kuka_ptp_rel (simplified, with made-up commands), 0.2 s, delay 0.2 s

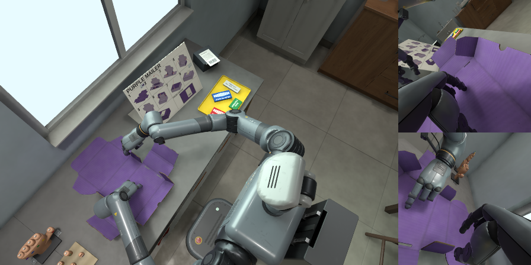R joints 44 28 -46 87 57 -51 -21, 642 10 114, 20 6 -98, 38 91 13, 17, tips 17 23 123, 25 68 125, 6 44 74, -13 40 66. L joints 20 37 -27 94 75 -71 -66, 535 160 17, 11 -3 -99, -1 100 -4, 64, tips 17 10 122, 28 -97 126, 6 -44 75, -13 -40 67. Torso joints 684. Camera 189 248 1232, 19 -40 -90, -83 -55 6

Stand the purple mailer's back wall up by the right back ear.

R: PTP_REL {A1 -0.54, A2 -0.97, A3 -0.66, A4 -2.08, A5 -0.05, A6 1.67, A7 -1.32}
R: GRIP(20.8)
L: GRIP(49.3)
